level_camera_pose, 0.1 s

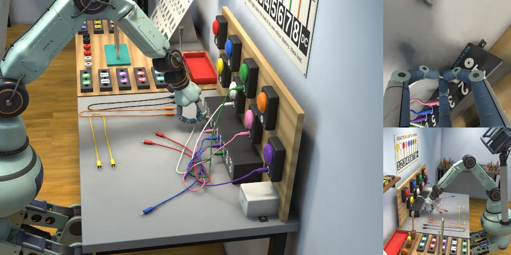R 67 954 1641, 46 88 9, 86 -47 17, 13, tips 0 -25 135, 8 -5 134, -8 -4 135. Base. Camera 988, 2 52 86, 100 -4 0
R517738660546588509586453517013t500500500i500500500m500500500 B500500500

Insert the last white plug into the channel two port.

R515738660547588509586452517000t500501500i488504494m510503495
